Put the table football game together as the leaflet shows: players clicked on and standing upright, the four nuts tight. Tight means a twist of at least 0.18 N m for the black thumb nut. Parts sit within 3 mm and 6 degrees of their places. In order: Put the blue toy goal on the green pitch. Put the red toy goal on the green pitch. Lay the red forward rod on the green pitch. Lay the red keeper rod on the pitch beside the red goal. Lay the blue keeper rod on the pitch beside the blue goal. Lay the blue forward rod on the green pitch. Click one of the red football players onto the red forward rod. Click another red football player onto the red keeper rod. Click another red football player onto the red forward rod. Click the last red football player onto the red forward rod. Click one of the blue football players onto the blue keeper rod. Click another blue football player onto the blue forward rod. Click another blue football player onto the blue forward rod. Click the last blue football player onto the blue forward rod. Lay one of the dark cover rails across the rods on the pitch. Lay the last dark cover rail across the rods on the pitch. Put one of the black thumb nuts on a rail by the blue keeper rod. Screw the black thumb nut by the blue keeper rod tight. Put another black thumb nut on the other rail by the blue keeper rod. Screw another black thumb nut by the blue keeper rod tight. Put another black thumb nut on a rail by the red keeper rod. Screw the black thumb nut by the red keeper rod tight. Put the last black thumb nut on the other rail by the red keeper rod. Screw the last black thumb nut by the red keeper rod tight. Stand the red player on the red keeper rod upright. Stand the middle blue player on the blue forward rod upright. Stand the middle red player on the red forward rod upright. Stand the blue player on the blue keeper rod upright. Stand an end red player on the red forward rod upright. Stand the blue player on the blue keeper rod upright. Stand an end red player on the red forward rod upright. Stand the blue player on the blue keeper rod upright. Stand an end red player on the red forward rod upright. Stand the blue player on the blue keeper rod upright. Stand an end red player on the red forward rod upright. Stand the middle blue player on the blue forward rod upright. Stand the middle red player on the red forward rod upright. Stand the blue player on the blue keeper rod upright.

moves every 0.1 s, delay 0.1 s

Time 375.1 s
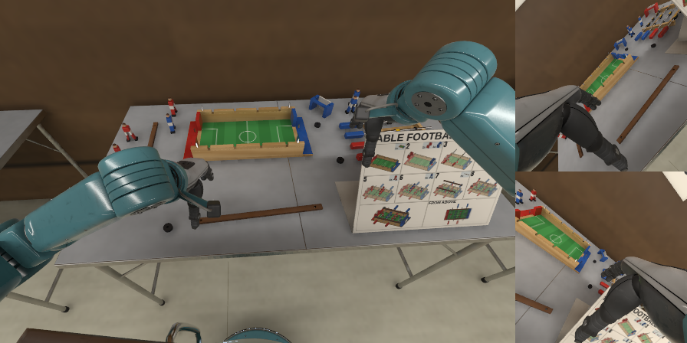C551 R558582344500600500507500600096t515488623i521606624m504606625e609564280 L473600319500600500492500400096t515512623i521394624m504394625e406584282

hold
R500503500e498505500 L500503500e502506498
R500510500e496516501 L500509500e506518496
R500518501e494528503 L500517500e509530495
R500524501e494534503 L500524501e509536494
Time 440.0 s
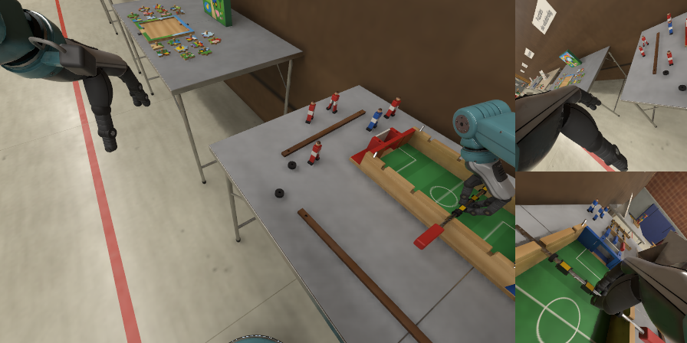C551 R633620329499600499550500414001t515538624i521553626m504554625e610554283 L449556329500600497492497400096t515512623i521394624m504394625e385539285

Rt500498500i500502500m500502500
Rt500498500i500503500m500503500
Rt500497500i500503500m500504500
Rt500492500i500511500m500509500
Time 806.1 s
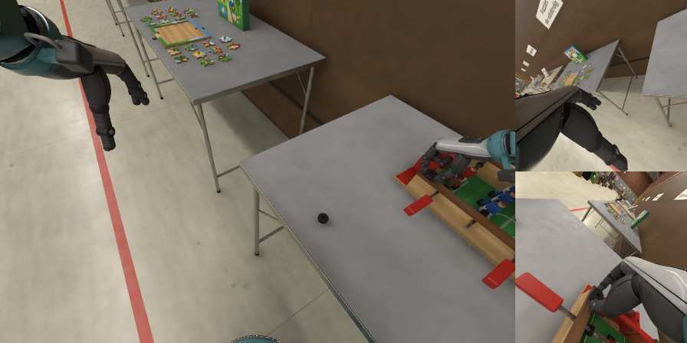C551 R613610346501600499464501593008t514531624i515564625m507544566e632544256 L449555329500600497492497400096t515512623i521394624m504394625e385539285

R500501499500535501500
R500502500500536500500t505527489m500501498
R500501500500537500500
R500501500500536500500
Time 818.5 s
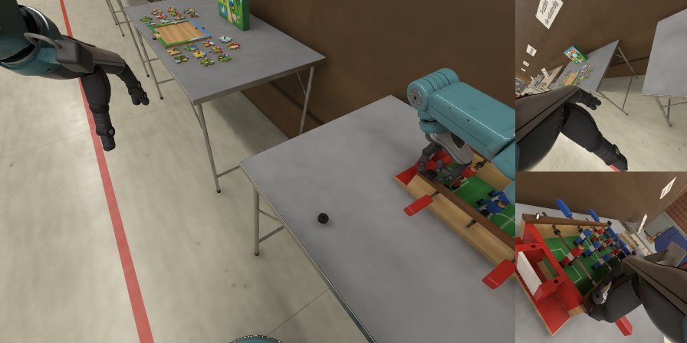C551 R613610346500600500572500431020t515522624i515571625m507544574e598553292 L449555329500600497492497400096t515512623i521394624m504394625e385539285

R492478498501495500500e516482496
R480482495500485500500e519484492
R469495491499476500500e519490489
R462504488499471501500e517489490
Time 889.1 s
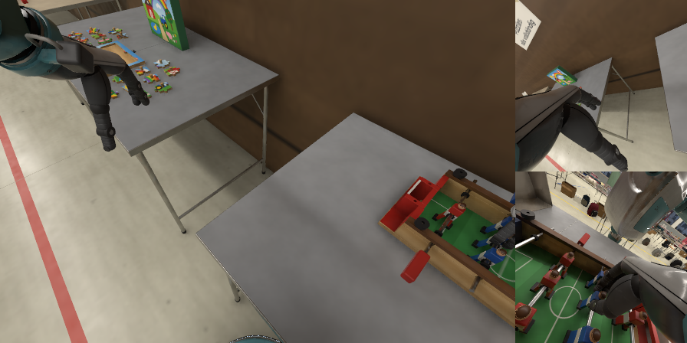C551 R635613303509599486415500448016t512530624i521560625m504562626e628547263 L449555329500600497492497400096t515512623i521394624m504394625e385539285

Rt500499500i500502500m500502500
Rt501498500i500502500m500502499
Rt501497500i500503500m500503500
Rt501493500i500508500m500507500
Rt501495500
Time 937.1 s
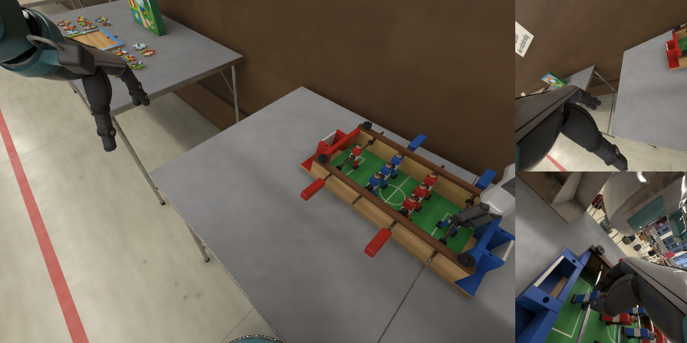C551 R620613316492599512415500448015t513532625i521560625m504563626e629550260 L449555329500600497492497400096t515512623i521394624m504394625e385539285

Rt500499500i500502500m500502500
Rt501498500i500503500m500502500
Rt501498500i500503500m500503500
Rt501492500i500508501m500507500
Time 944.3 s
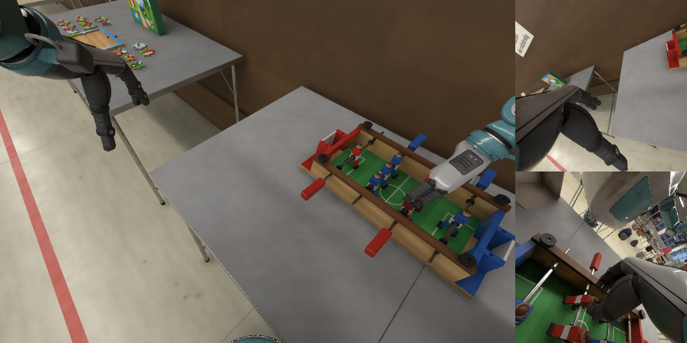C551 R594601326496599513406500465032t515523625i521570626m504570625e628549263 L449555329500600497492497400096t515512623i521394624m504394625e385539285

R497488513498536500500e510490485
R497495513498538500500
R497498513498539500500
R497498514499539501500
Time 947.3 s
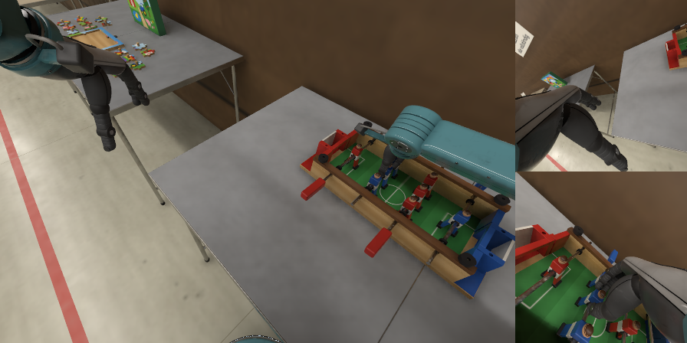C551 R588613353499600500575500566024t515527625i521565626m504566625e614557278 L449555329500600497492497400096t515512623i521394624m504394625e385539285

Rt500505499i500493499m500495500
Rt500504500i500494500m500495500
Ri501500500m500495500
Rt500498500i500501499m500495500
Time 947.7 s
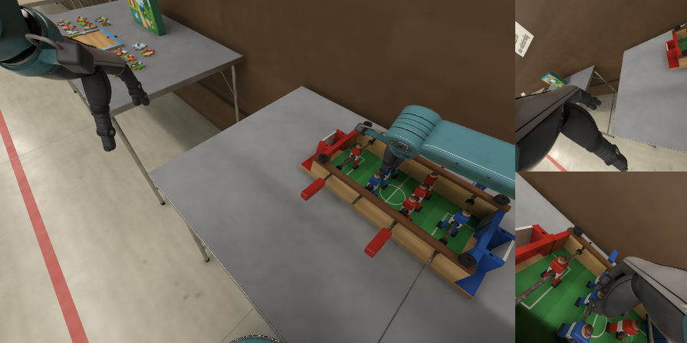C551 R588613353500600500575500566016t515531625i521562626m504561626e614557278 L449555329500600497492497400096t515512623i521394624m504394625e385539285

Rt500502499i500496499m500499500
Rt500507498i499492499m500499499
Rt501512497i499490498m500498498
R500500499501502500500t501513497m500497498
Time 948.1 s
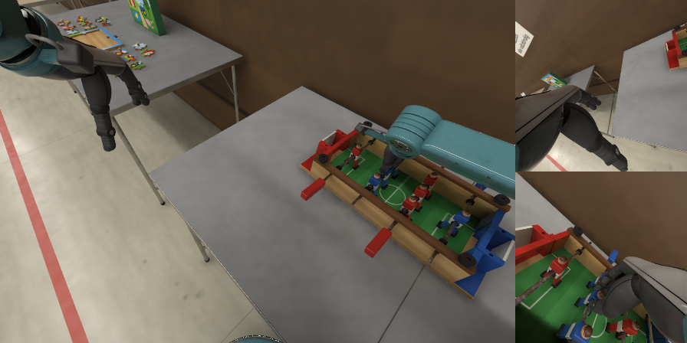C551 R588613353500600500575500566014t515531624i521560626m504560625e614557278 L449555329500600497492497400096t515512623i521394624m504394625e385539285

R500500499502505502500i500491497
R501500499503507503500m500497499
R501500499503508503500
R501500499504508502500
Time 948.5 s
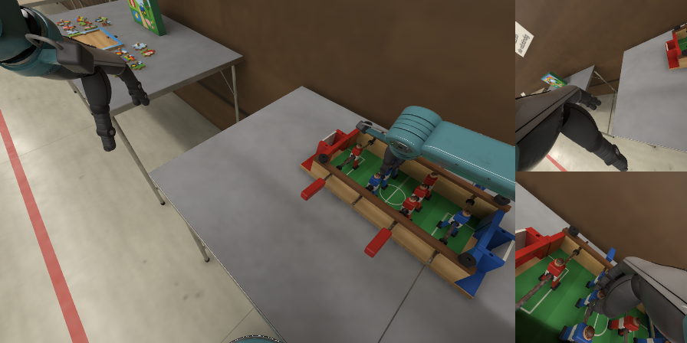C551 R588613353496600504581500559014t514531624i521559626m504561625e614558277 L449555329500600497492497400096t515512623i521394624m504394625e385539285

R501500500504508502500
R501500500503506502500
hold
R500500500500501500500
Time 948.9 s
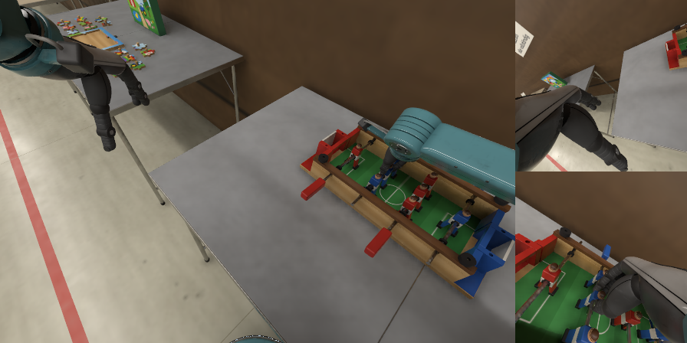C551 R589613353494599509585500552014t513531624i521558626m504561625e614559277 L449555329500600497492497400096t515512623i521394624m504394625e385539285

Rt505512496m500495498
hold
hold
hold
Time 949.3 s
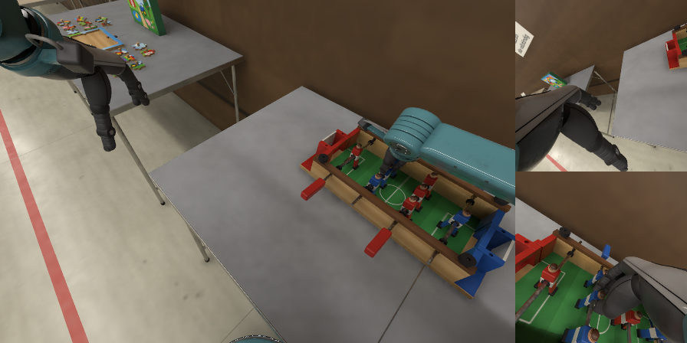C551 R589613353495600508586500552014t513531624i522558626m504561625e614559277 L449555329500600497492497400096t515512623i521394624m504394625e385539285

R500500500502502502500
R500500499503504504500
R501500499504504504500e504498496
R500500500504504504500t506512497
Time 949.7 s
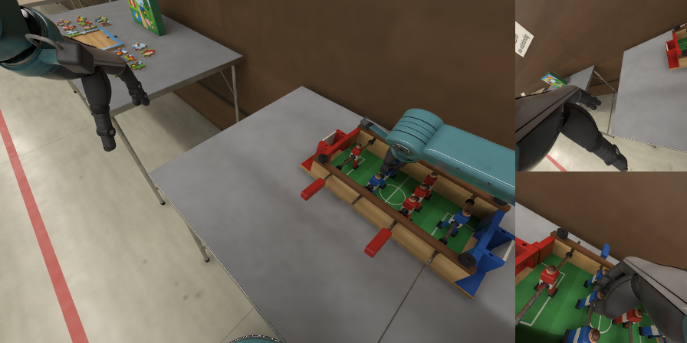C551 R589613353491599513588502548014t513531624i521558625m504561625e615559276 L449555329500600497492497400096t515512623i521394624m504394625e385539285

R500500500504504504500
R500500500504504503500
R500500500503503502500
hold
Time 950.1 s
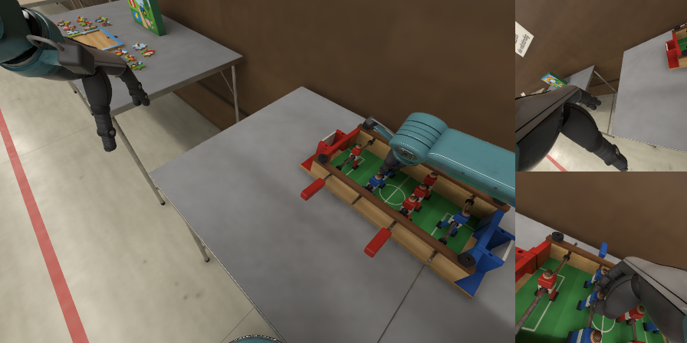C551 R589613353488598518590503544014t512531624i521557625m504561625e616559274 L449555329500600497492497400096t515512623i521394624m504394625e385539285

Rt508513497
hold
hold
R499500501498497499500
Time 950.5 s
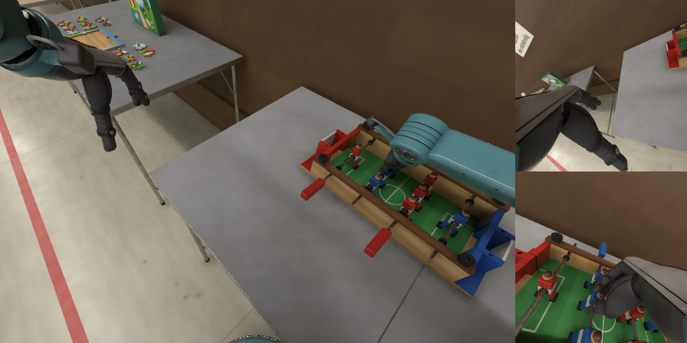C551 R589613353488598518589503545014t513531624i521557625m504561625e616559274 L449555329500600497492497400096t515512623i521394624m504394625e385539285

R499500501497494499500
R499500501497492498500
R499500501497492498500
R499500501497492498500
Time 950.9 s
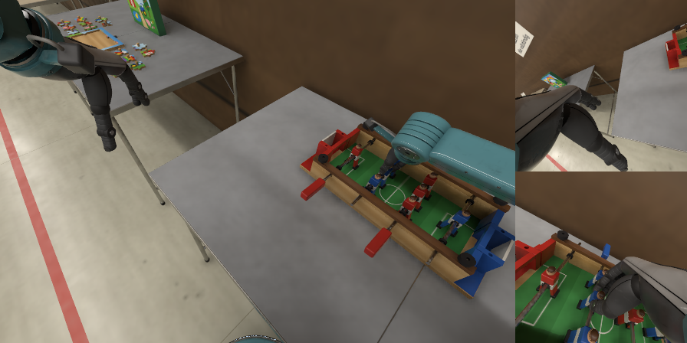C551 R589613353489599513584503553014t514531624i522558625m504561625e617559274 L449555329500600497492497400096t515512623i521394624m504394625e385539285

R499500501498493498500
R500500501499496499500
hold
R500500500t506513496i499492497m500498499
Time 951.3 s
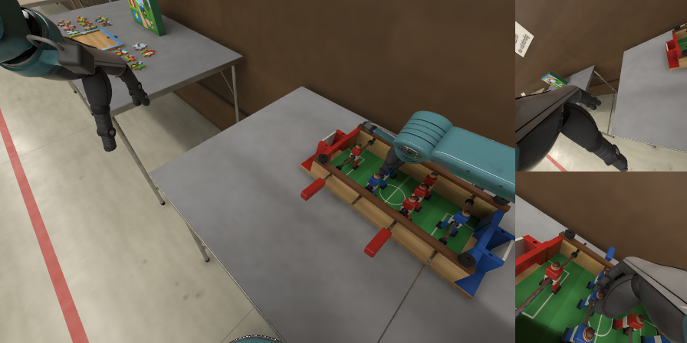C551 R589613353490599510581503559014t516531624i521559626m504560625e617558274 L449555329500600497492497400096t515512623i521394624m504394625e385539285

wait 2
R500500500501500502500
R501500500502500503500
R501500500502500502500
R500500500
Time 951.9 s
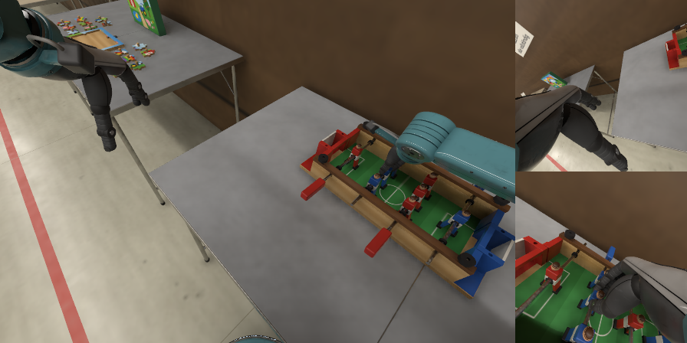C551 R589613353487598512580503559014t516531624i521559625m504560625e618558273 L449555329500600497492497400096t515512623i521394624m504394625e385539285

hold
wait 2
Rt503506499i500495499m500499500
Rt500499500i500499500m500499500
Ri500501500m500501500
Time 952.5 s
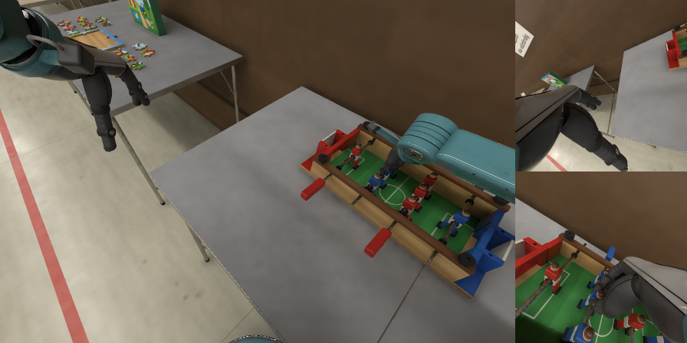C551 R589613353487598512580503559015t515530625i522559626m504561625e618558273 L449555329500600497492497400096t515512623i521394624m504394625e385539285

Rt500499500i500502500m500502500
Rt500499500i500502500m500503500
Rt500497500i500503500m500503500
Rt500495500i500508500m500505500
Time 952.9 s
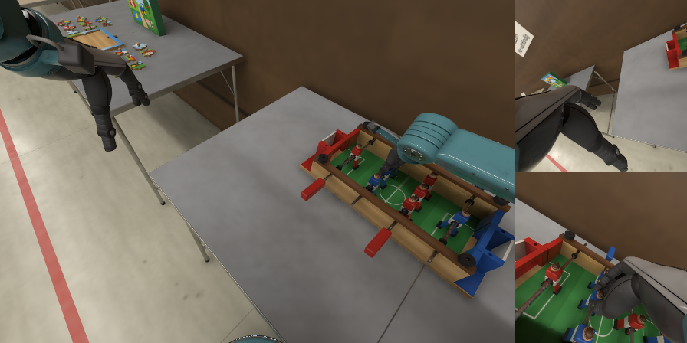C551 R589613353487598512581503559019t515528625i521561626m504563625e618558273 L449555329500600497492497400096t515512623i521394624m504394625e385539285

Rt500497500
hold
Rm500502501
hold
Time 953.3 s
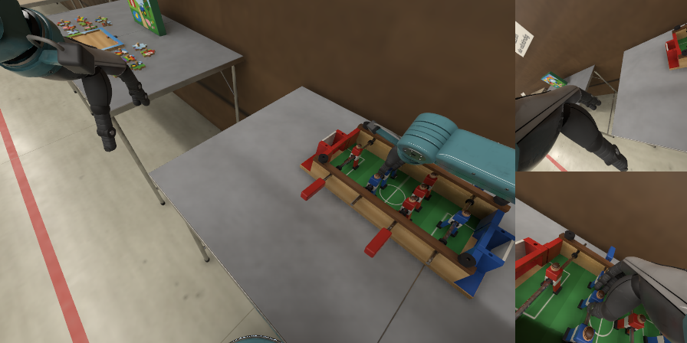C551 R589613353487598512581503559029t515525625i521568625m504569625e618558273 L449555329500600497492497400096t515512623i521394624m504394625e385539285

Ri500499499m500501500
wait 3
Rt500504500i500498500m500497500
Rt500506500i500496500m500495500
hold
Rt500505500i500496500m500495500
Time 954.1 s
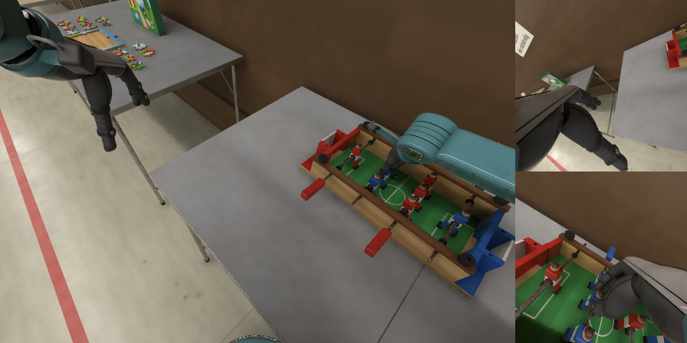C551 R589613353487598512581503559020t515529625i521564625m504564625e618558273 L449555329500600497492497400096t515512623i521394624m504394625e385539285

Rt500500499i500496500m500495500
Ri500496500m500495500
Rt500499500i500496500m500500499
Ri500496500m500501499
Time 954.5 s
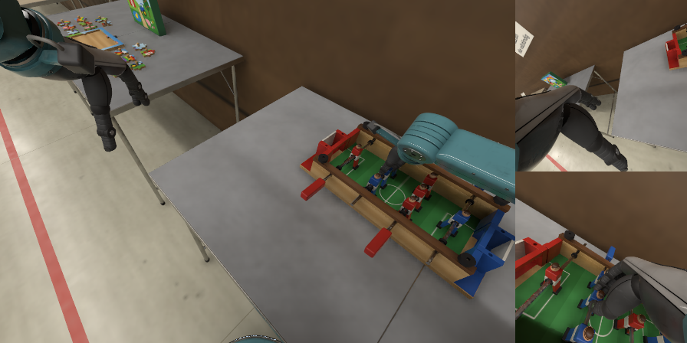C551 R589613353487598512581503559017t515529624i521560625m504561625e618558273 L449555329500600497492497400096t515512623i521394624m504394625e385539285

Ri500498500m500501500
Rt500504499i499498499m500497500
Rt501509498i499496498m500496499
Rt501512496i499493497m500495498
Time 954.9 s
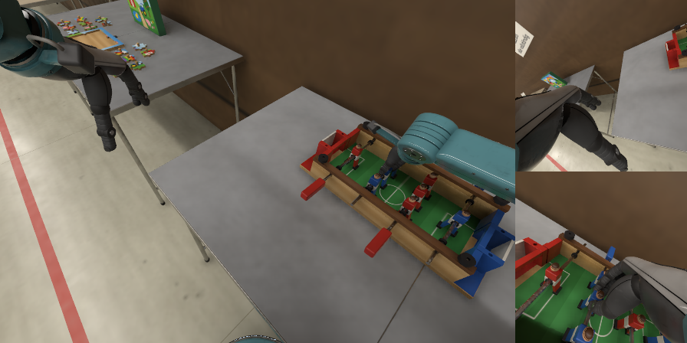C551 R589613353487598512581503559015t515530624i521559625m504561625e618558273 L449555329500600497492497400096t515512623i521394624m504394625e385539285

Rt501511497
R500500500503500502500t501511497i500493498m500495499
R501500499505500504500
R501500498506501505500
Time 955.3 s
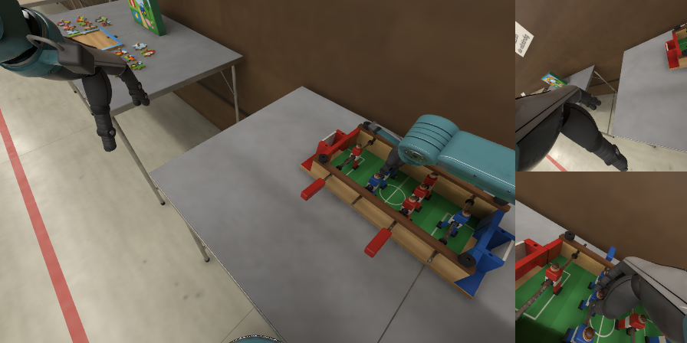C551 R589613353484598516580503559014t515531624i521559625m504560625e619559271 L449555329500600497492497400096t515512623i521394624m504394625e385539285

R501500499505501505500
R500500500503500503500
hold
hold
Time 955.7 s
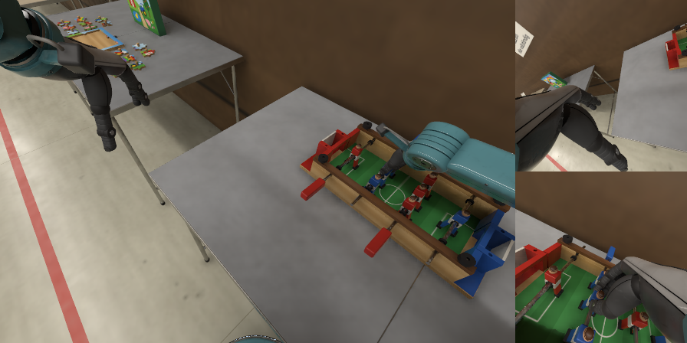C551 R589613353480596520581504559014t515530624i521558625m504560625e621559269 L449555329500600497492497400096t515512623i521394624m504394625e385539285

hold
hold
R499500501499500499500
R499500501498500498500
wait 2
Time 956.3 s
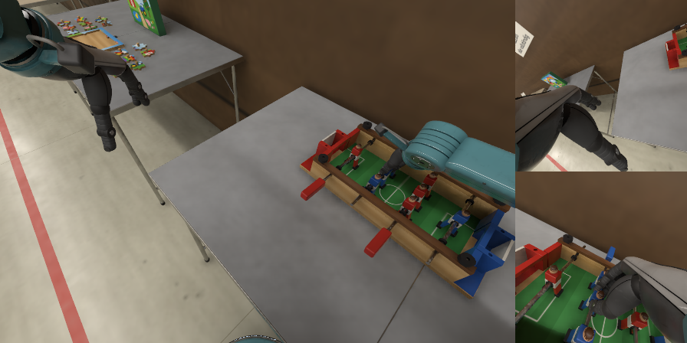C551 R589613353482597519581504559014t515530624i521558625m504560625e620559270 L449555329500600497492497400096t515512623i521394624m504394625e385539285

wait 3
Rt501506499i500497499m500498499
Rt501500500i500499500m500499500
Rt500499500i500501500m500501500
R500500500t500499500i500502500m500502500
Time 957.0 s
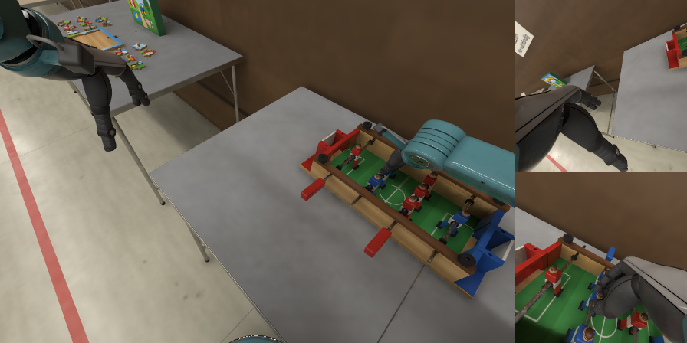C551 R589613353482597519581504559016t515529624i521559625m503560626e620559270 L449555329500600497492497400096t515512623i521394624m504394625e385539285

Rt500498500i500502500m500503500
Rt500497500i500503500m500503500
Rt500495500i500507500m500507500
Rt500498500
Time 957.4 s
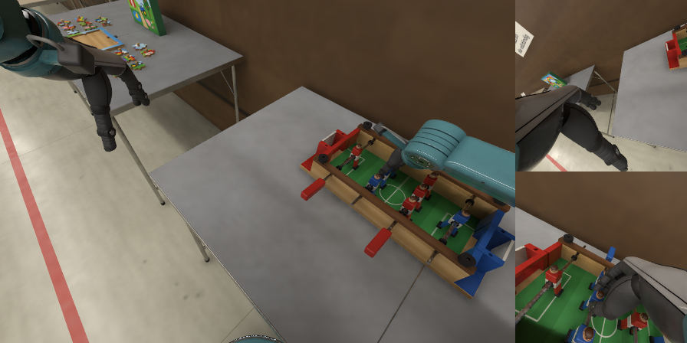C551 R589613353482597519581504559022t515526624i521562625m503564626e620559270 L449555329500600497492497400096t515512623i521394624m504394625e385539285

hold
Ri500502500m501501500
hold
hold
hold
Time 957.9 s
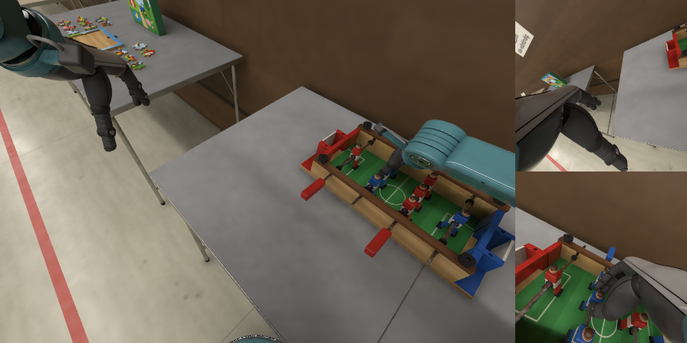C551 R589613353482597519581504559029t515525624i521568625m504569626e620559270 L449555329500600497492497400096t515512623i521394624m504394625e385539285

hold
R500485500t501498500i500502500m500502500
R502473498499500499500
R512480486495498495500m500501500e510485494
R522496473491495492500
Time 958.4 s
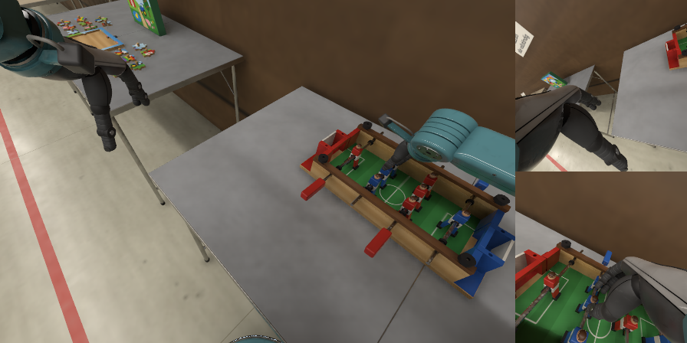C551 R591606350485598516580503560032t515523624i521570625m504570626e622555269 L449555329500600497492497400096t515512623i521394624m504394625e385539285

R526510469490495490500
R524517471491495490500
R518517477492496492500
R513513484494498495500
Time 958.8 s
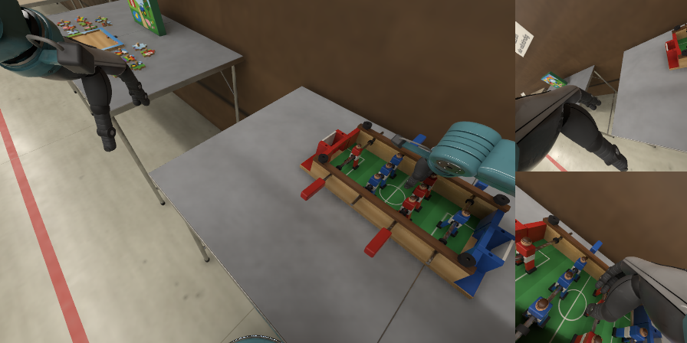C551 R602612337498600501576500565032t515523624i521570625m504570626e627553262 L449555329500600497492497400096t515512623i521394624m504394625e385539285

R507507492497499497500
R502502497
hold
R500500500
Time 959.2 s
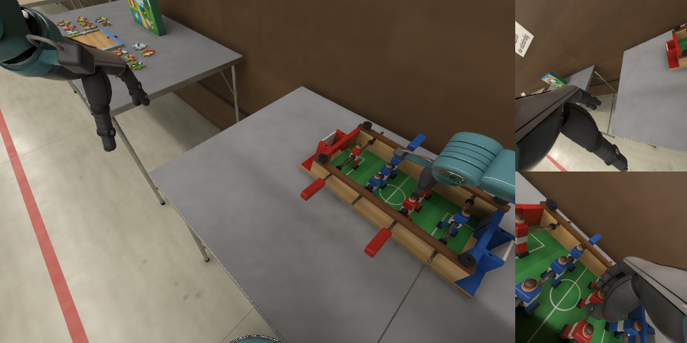C551 R603613336500600500575500566032t515523624i521570625m504570626e628553261 L449555329500600497492497400096t515512623i521394624m504394625e385539285

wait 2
Rt500505500i500496500m500494500
hold
Rt500505500i500496500m500494500
Rt500504500i500495500m500494500
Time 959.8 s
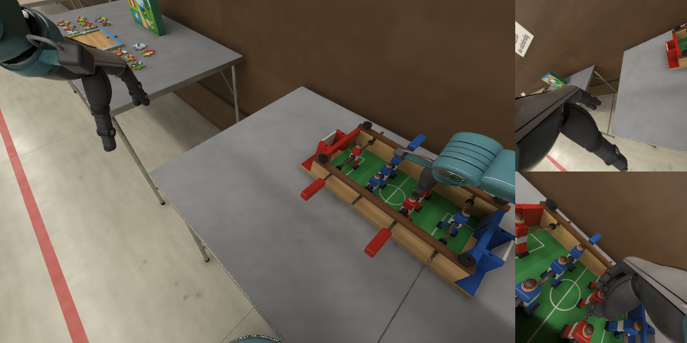C551 R603613336500600500575500566023t516528624i521566625m504564626e628553261 L449555329500600497492497400096t515512623i521394624m504394625e385539285

Rt500504500m500494500
Rt499504500i500495500m500497500
Rt499504500i500495500m500500499
Rt500499500i500495500
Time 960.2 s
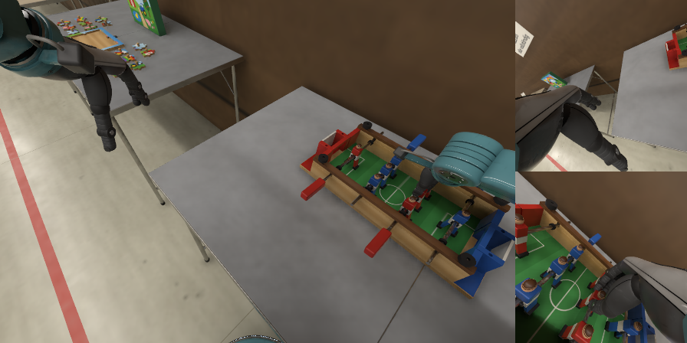C551 R603613336500600500575500566016t515531625i521561626m504561626e628553261 L449555329500600497492497400096t515512623i521394624m504394625e385539285

Rt500503499i500499499m500496499
Rt501508498i499496498m500495499
Rt501514496i499494497m500494498
hold
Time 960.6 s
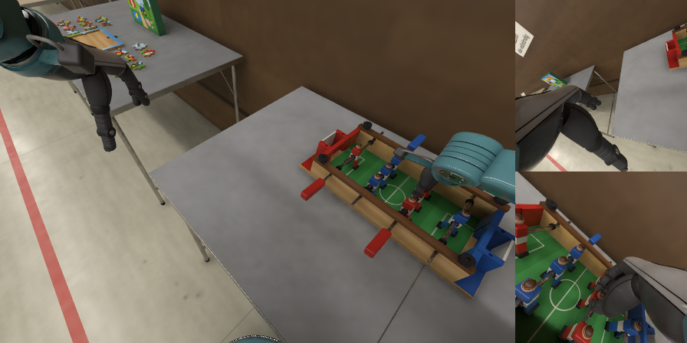C551 R603613336500600500575500566014t515531624i521560625m504560626e628553261 L449555329500600497492497400096t515512623i521394624m504394625e385539285

R500500500501500501500i500494498
R501500499504500503500
R501500499506500505500
R502500498507500506500
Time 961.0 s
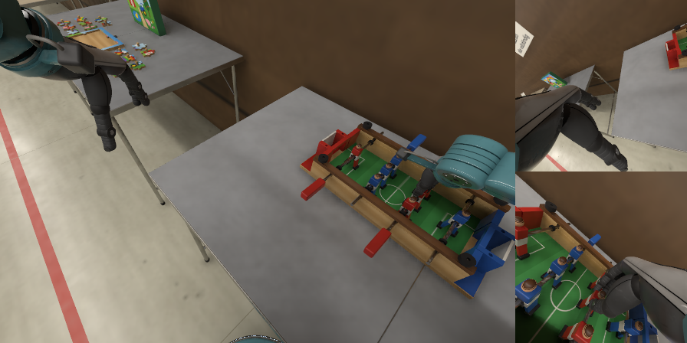C551 R603613335496600504575500566014t515532624i521560625m504560625e629553258 L449555329500600497492497400096t515512623i521394624m504394625e385539285

R502500499506500506500
R501500499506500506500
R501500499505500504500
hold
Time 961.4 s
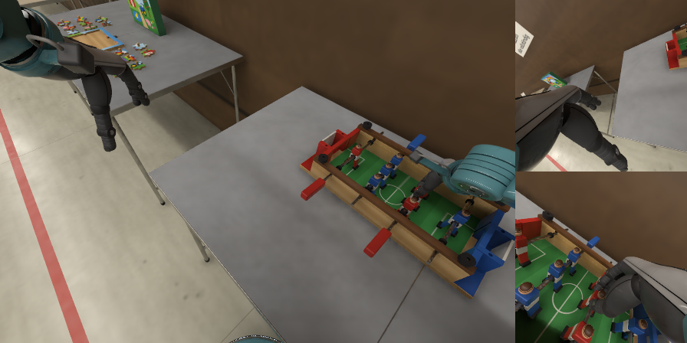C551 R604613335489599513575500566014t515532624i521560625m504560625e632552253 L449555329500600497492497400096t515512623i521394624m504394625e385539285

hold
hold
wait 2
Rt500506498i500497499m500497499
Rt500501500i500500501m500499500
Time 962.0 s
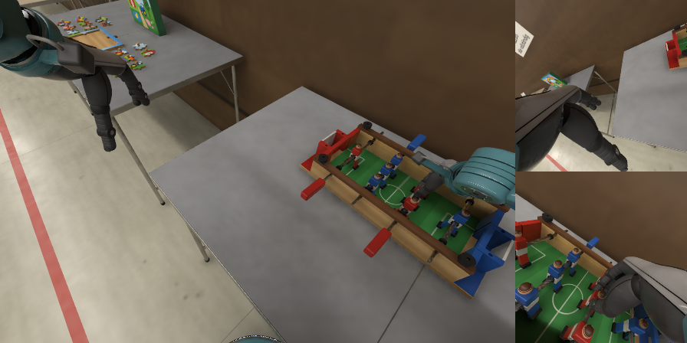C551 R604613335489598513575500566014t515531624i521560625m504560625e632552253 L449555329500600497492497400096t515512623i521394624m504394625e385539285

Rt500499500i500501500m500501500
Rt500499500i500502500m500502500
Rt500498500i500502500m500503500
Rt500498500i500503500m500503500
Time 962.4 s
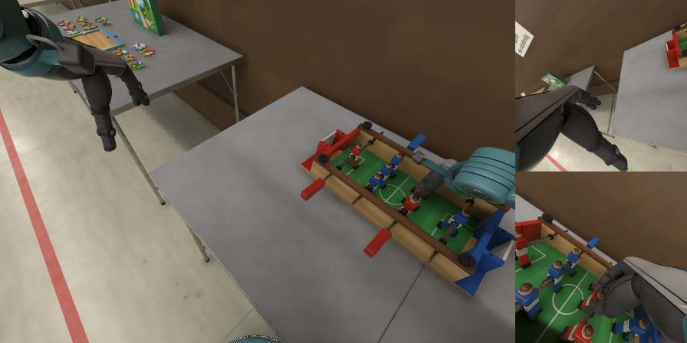C551 R604613335489598513575500566019t515529625i521563625m504563626e632552253 L449555329500600497492497400096t515512623i521394624m504394625e385539285

Rt500495500i500505500m500506500
Rt500497500i500505500
hold
hold
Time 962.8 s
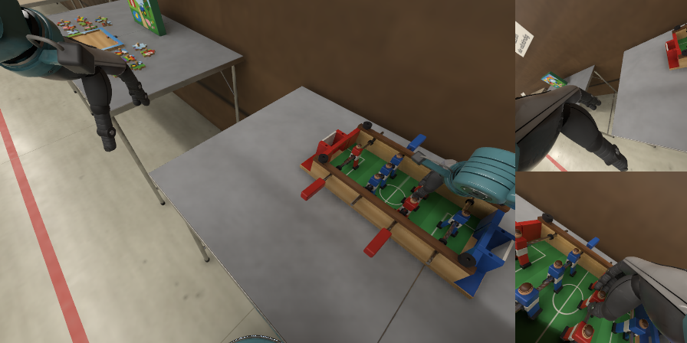C551 R604613335489598513575500566028t515526625i521568625m504568626e632552253 L449555329500600497492497400096t515512623i521394624m504394625e385539285

hold
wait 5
R500487500t500498500i500502500m500502500
R501473500
R509466502498500499500
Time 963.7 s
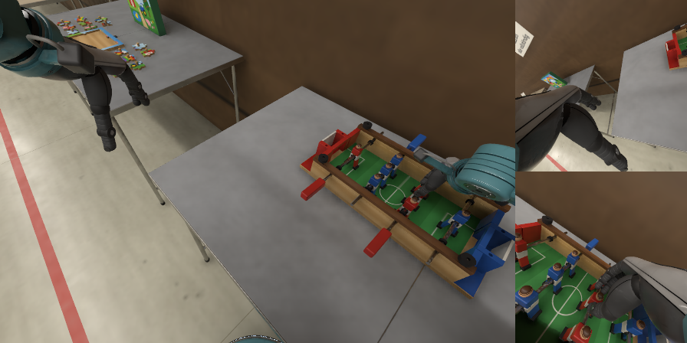C551 R604606335489598513575500566031t515524625i521570625m504570626e632550252 L449555329500600497492497400096t515512623i521394624m504394625e385539285

R517467504497500498500
R520476505496500497500
R518486504496500497500
R511494502
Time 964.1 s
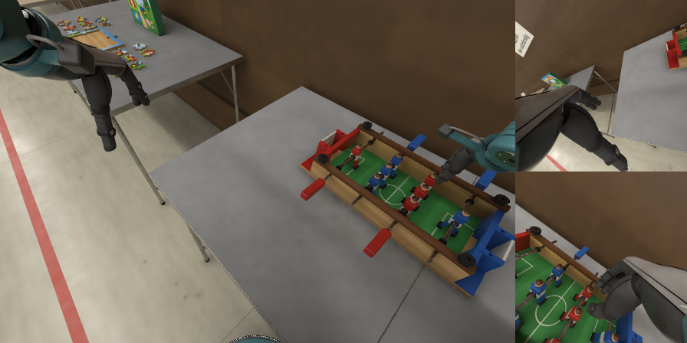C551 R611597337492599508575500566031t515524625i521570625m504570626e633546252 L449555329500600497492497400096t515512623i521394624m504394625e385539285

hold
hold
hold
B496501500
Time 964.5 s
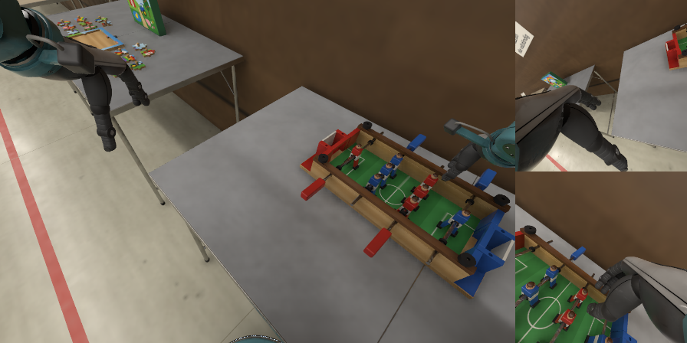C551 R612597337493599508575500566031t515524625i521570625m504570626e633546252 L449555329500600497492497400096t515512623i521394624m504394625e385539285

B484504500
B469508500
B458510500
B456510501
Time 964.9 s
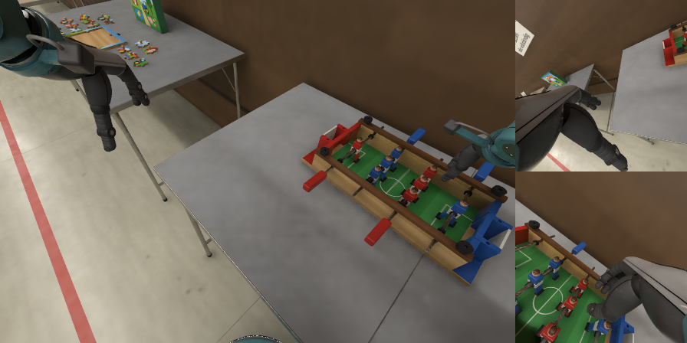C551 R612597337493599508575500566031t515524625i521570625m504570626e634546255 L449555329500600497492497400096t515512623i521394624m504394625e386539288

B463509501
B478506500
hold
R501502503
